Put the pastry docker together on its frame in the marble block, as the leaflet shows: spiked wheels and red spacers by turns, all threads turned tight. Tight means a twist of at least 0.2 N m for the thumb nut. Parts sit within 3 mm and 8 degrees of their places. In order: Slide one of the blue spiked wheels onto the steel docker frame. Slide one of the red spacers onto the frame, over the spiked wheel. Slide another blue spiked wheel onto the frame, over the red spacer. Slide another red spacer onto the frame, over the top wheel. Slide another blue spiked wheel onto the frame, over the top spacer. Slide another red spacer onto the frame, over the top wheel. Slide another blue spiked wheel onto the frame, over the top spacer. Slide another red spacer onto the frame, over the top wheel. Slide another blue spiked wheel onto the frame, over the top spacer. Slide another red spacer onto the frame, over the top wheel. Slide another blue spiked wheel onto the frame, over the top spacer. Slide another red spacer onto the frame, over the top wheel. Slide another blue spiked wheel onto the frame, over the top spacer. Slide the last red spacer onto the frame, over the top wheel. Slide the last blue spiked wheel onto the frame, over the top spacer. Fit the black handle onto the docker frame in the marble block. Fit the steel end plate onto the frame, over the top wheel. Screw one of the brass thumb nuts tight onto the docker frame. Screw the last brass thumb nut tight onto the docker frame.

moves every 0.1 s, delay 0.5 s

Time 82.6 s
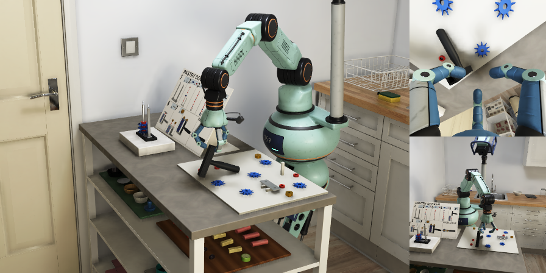C519 R510683725500600501434500425047t500468633i527515633m473515632e553588793

R500521501
R500509500
R500504500
hold
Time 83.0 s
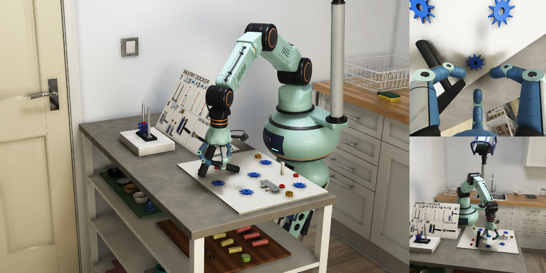C519 R513697720500600500433500426047t500468633i527515633m473515632e552596787

hold
R500500500
hold
hold
